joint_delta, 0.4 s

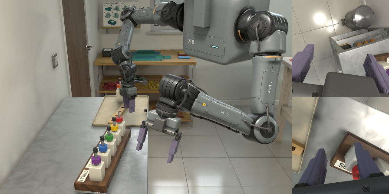R joints 26 87 -70 130 -55 -29 128, 216 -383 1009, 0 -1 -100, 8 100 -1, 51. L joints 13 17 -24 118 40 -110 19, 490 220 1142, 33 1 -94, 50 -85 17, 94. Torso joints 639. Camera 966 874 1640, -52 -77 -36, -82 57 -1

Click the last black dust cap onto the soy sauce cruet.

R387616390511780500419482 L500500500500500500501500
